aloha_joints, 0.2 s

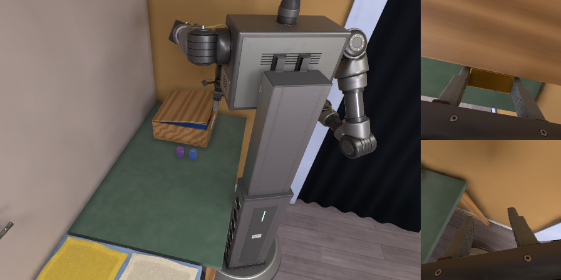R joints -33 14 -3 133 -13 -54 16, 341 -248 188, 68 13 -72, 20 -98 2, 50. L joints 79 10 -115 103 -71 -18 -108, 422 119 177, 4 10 -99, 94 -35 0, 60. Torso joints 941. Base. Camera -757 387 969, 74 -16 -65, -16 -99 6
[1.376, 0.181, -2.015, 1.790, -1.245, -0.322, -1.882, 0.55, -0.569, 0.244, -0.050, 2.328, -0.230, -0.944, 0.281, 0.45, 0.941, 0.000, 0.000, 0.000]

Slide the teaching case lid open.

[1.463, 0.168, -2.057, 1.851, -1.235, -0.269, -1.818, 0.50, -0.570, 0.245, -0.050, 2.329, -0.230, -0.944, 0.282, 0.45, 0.941, 0.000, 0.000, 0.000]
